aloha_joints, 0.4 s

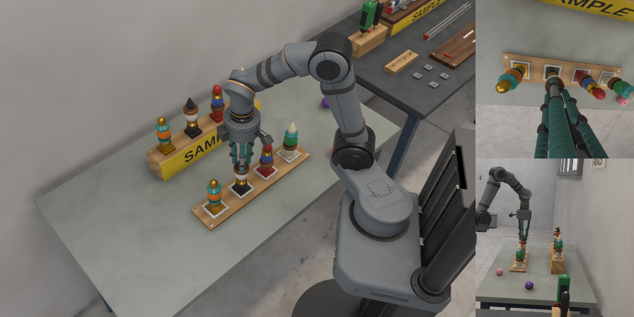R joints 54 -53 14 116 -16 58 -32, 456 -135 997, 0 0 -100, 26 -97 0, 31. Torso joints 768. Base. Camera 276 707 2027, 14 -63 -76, -98 -22 0
[0.943, -0.919, 0.243, 2.030, -0.277, 1.017, -0.556, 0.24, 0.768, 0.000, 0.000, 0.000]

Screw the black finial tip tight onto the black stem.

[1.009, -1.000, 0.266, 1.994, -0.275, 1.029, -1.424, 0.24, 0.768, 0.000, 0.000, 0.000]
